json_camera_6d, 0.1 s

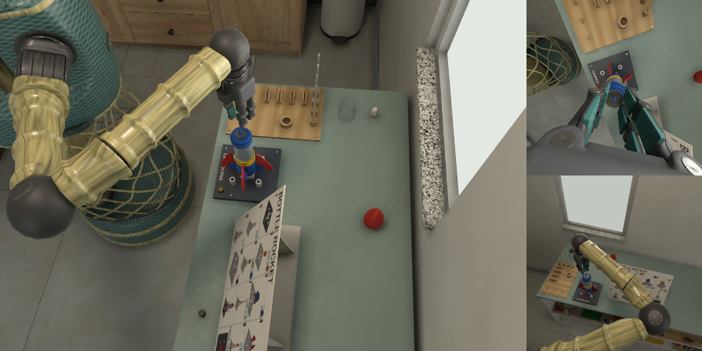R -57 -160 1158, 7 46 89, 75 57 -35, 26. Base. Camera 1236, -6 -47 -88
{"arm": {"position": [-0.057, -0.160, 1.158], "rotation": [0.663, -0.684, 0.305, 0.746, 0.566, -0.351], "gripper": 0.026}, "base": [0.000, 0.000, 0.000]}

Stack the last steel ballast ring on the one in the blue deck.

{"arm": {"position": [-0.065, -0.144, 1.153], "rotation": [0.658, -0.683, 0.316, 0.750, 0.561, -0.350], "gripper": 0.022}, "base": [0.000, 0.000, 0.000]}
